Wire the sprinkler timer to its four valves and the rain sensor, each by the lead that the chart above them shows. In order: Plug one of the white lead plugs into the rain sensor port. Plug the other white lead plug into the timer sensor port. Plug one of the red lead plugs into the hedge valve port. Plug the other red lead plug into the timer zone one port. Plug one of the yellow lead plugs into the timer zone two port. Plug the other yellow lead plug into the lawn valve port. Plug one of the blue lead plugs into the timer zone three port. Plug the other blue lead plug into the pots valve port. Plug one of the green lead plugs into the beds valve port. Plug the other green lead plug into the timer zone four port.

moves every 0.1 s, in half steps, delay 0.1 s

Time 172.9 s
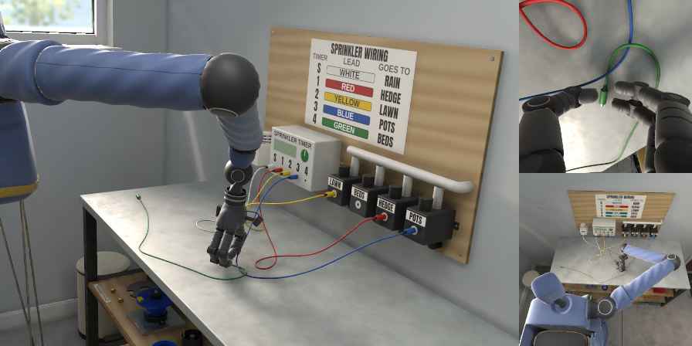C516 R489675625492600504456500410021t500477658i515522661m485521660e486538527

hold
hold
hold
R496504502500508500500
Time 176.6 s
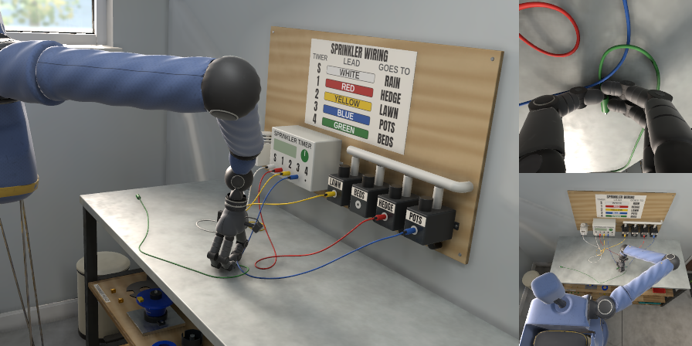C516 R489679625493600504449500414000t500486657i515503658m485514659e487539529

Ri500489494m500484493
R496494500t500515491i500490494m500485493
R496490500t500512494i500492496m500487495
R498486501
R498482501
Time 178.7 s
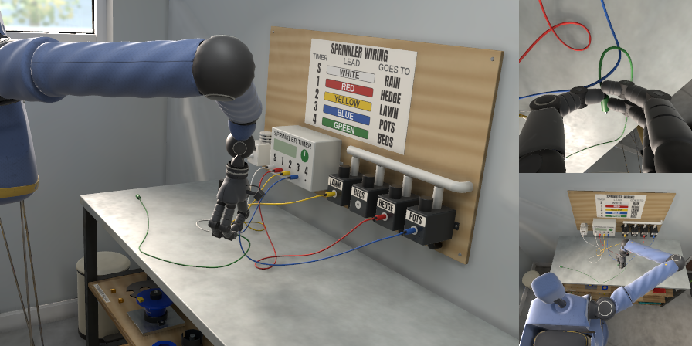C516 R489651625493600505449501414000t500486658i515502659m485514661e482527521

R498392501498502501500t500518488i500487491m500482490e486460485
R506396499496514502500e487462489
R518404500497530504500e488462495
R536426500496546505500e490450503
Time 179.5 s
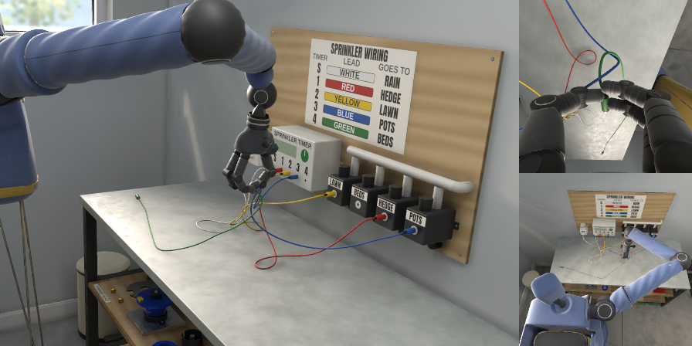C516 R504623624491599505411495454000t500486658i515502659m485514661e479513519

R560502494496562505500
R558502495497560504500
R556504496499560503500
R556504496500562504500e505516502
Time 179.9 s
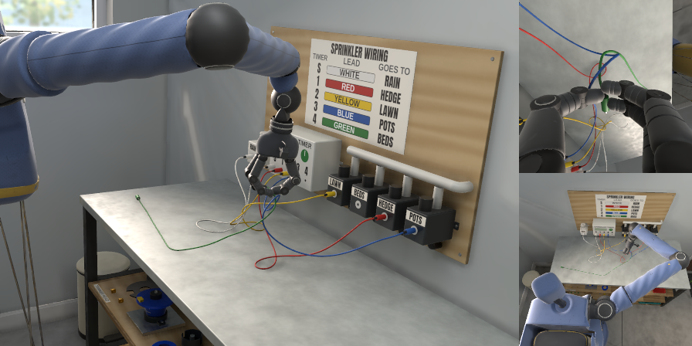C516 R518624623490599508401490498000t500486658i515502659m485514661e480516521

R558504495500562504500e505510506
R558504495502562504500
R559502497502562504500
R560502494502560504500
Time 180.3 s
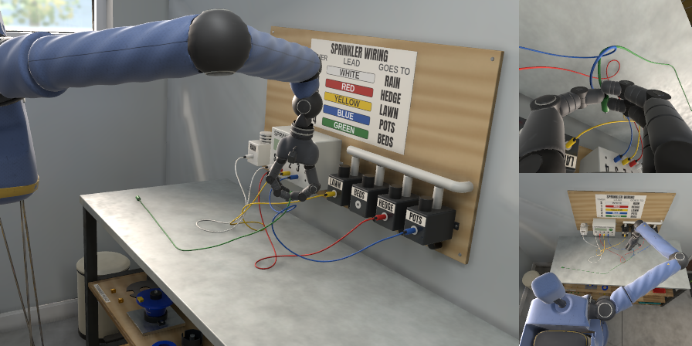C516 R531626622490599513411485544000t500486658i515502659m485514661e481519521

R560504494504560503500
R561504496504560503500e505516504
R562506497504558503500e506514508
R561506505504552500500e509516513
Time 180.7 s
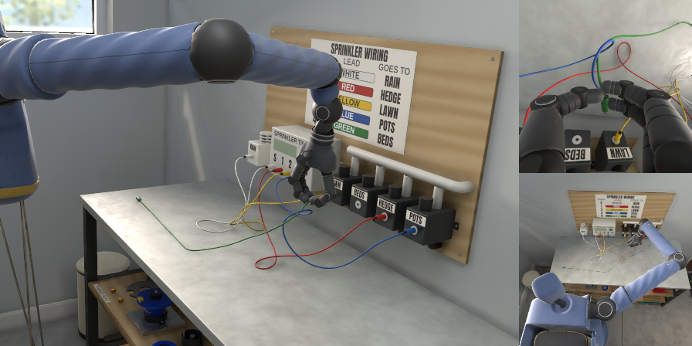C516 R546628621494598518440481577000t500486658i515502660m485514661e482522522

R556510509504544500500
R551514516503532501500
R548516523502520499500
R537514524501510497500
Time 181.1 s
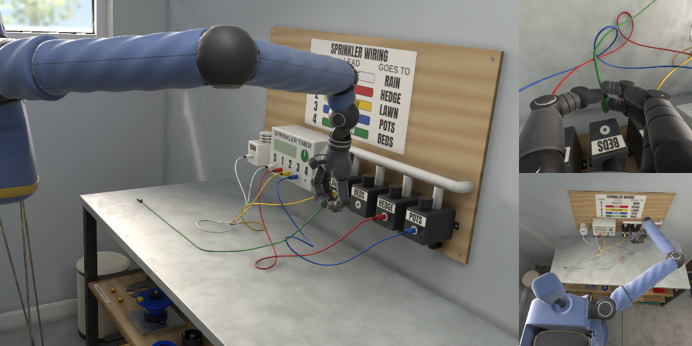C516 R558631624497598521461479590000t500486658i515502660m485514661e485525528

R526508520
R522502516t500516490i500488492m500483491
R516498514t500513492i500490494m500486493
R508496507i500491494
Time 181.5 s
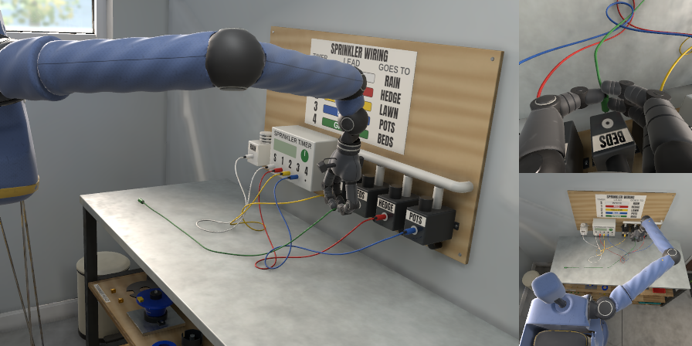C516 R564633627498598522462479590000t500486658i515502660m485514661e488526534

hold
hold
R496496502
hold
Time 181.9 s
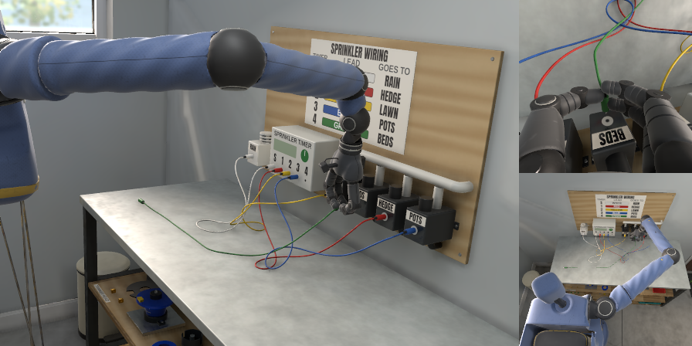C516 R564633627499598522462479590000t500486658i515502660m485514661e488526534

hold
hold
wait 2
R505494506
R515494512500498500500
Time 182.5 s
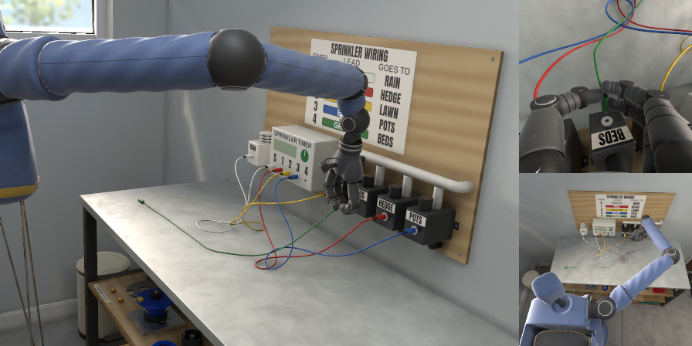C516 R566633628499598522462479590000t500486658i515502660m485514661e488526535

R519496515
R514496513
R509496509e507500521
R508496507e507500521
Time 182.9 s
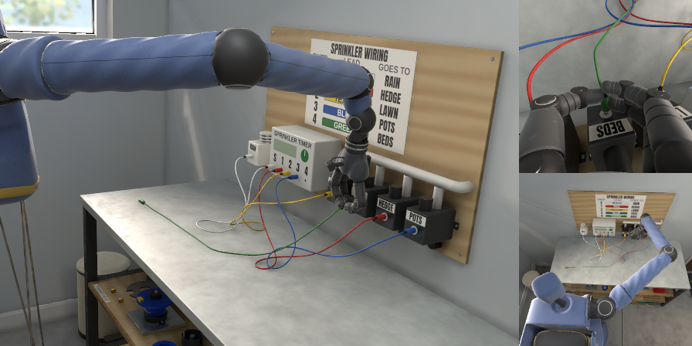C516 R569633630498598522462479590000t500486658i515502660m485514661e490526540

R512496510t500514492i500490493m500485493e507500528
R513496511t500516490i500489492m500484491
R512496510t500517489i500487491m500482491
Rt500518488m500482490
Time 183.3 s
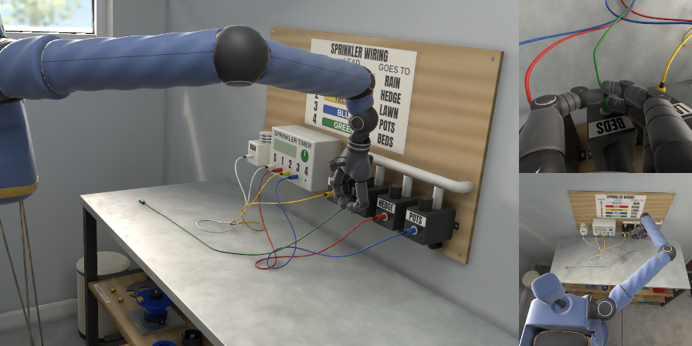C516 R571633631498598522462479590000t500486658i515502660m485514661e490525543

R499496503
R496494500
hold
R496494500
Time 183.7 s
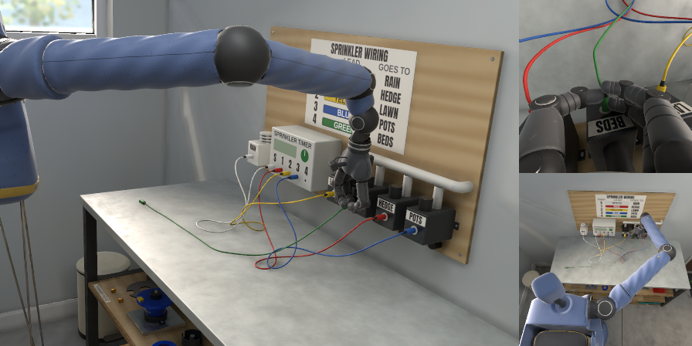C516 R571633631498598522461479590000t500486658i515502660m485514661e490525543

hold
Rt500517489i500488491m500483491
Rt500514492i500491494m500485493
Rt500513492m500486493
Rt500511493i500493495m500488494
Rt500504496i500503497m500495496
Rt500495499i500513499m500503498
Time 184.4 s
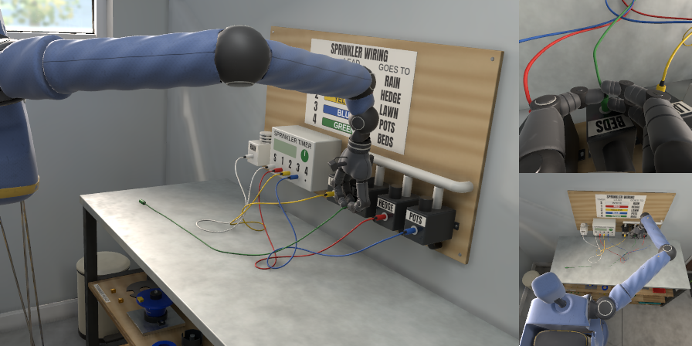C516 R571633631498598522461479590001t500486659i515504660m485514661e490525542

Rt500493500i500517500m500506499
Rt500492501i500515501m500507500
Rt500495501i500508501m500505500
R496498502t500499500m500502500
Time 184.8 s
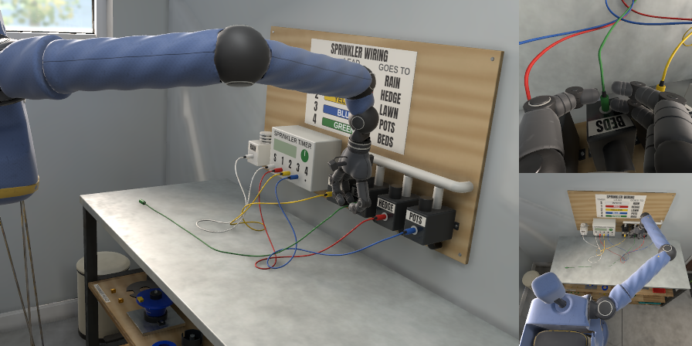C516 R571633631498598522462479590021t500478659i515521660m485521660e490525542

hold
hold
hold
R488474495t500498500i500502500m500502500
R478454489
